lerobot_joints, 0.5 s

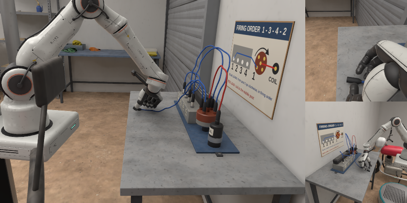R joints -30 36 105 -97 -61 114, 411 436 18, -50 15 -85, 28 96 0, 14, tips 25 42 155, 25 92 157, 9 62 105, -14 57 94, -31 56 84. Torso joints 521. Base. Camera 582 -747 474, -7 94 -33, 99 9 4
{"j1.pos": -29.8, "j2.pos": 36.0, "j3.pos": 104.9, "j4.pos": -97.1, "j5.pos": -60.6, "j6.pos": 113.6, "grip.pos": 10, "thumb_x.pos": 24.6, "thumb_y.pos": 41.6, "thumb_z.pos": 154.5, "index_x.pos": 24.7, "index_y.pos": 91.9, "index_z.pos": 156.6, "middle_x.pos": 9.1, "middle_y.pos": 62.1, "middle_z.pos": 105.2, "ring_x.pos": -14.0, "ring_y.pos": 56.9, "ring_z.pos": 93.5, "little_x.pos": -30.8, "little_y.pos": 55.9, "little_z.pos": 84.3, "t1.pos": 521.0, "forward.pos": 0.0, "left.pos": 0.0, "turn_left.pos": 0.0}

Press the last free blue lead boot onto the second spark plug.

{"j1.pos": -30.4, "j2.pos": 37.6, "j3.pos": 103.8, "j4.pos": -97.0, "j5.pos": -60.5, "j6.pos": 113.1, "grip.pos": 10, "thumb_x.pos": 24.6, "thumb_y.pos": 42.2, "thumb_z.pos": 154.4, "index_x.pos": 24.7, "index_y.pos": 91.1, "index_z.pos": 156.4, "middle_x.pos": 9.1, "middle_y.pos": 62.2, "middle_z.pos": 105.4, "ring_x.pos": -14.1, "ring_y.pos": 56.9, "ring_z.pos": 93.7, "little_x.pos": -30.5, "little_y.pos": 55.9, "little_z.pos": 84.3, "t1.pos": 521.0, "forward.pos": 0.1, "left.pos": -0.1, "turn_left.pos": 0.0}
